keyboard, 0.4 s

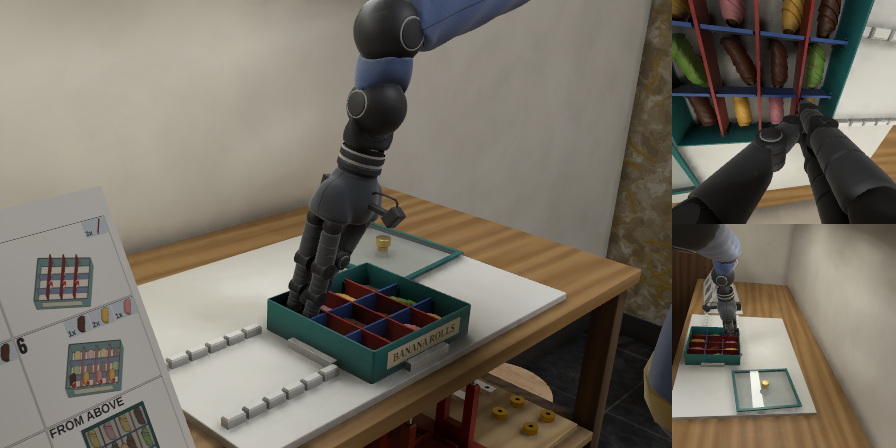R 6 472 1030, -22 98 -3, -66 -17 -73, 0, tips 0 24 174, 15 29 192, -15 30 192. Base. Camera 533, 2 34 94, 100 -5 0

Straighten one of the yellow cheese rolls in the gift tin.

> a2 r13 s1 k1 l2 thumb 0 -3 4 index 0 3 0
